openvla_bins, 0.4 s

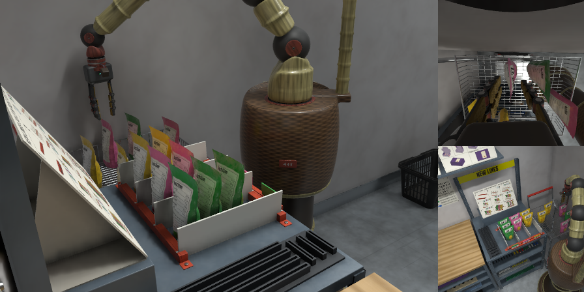R -429 -129 1546, 4 91 40, 82 -26 51, 46. Base. Camera 600, -3 -92 -40

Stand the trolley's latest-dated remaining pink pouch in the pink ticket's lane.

128 160 142 128 128 128 89 128 128 128
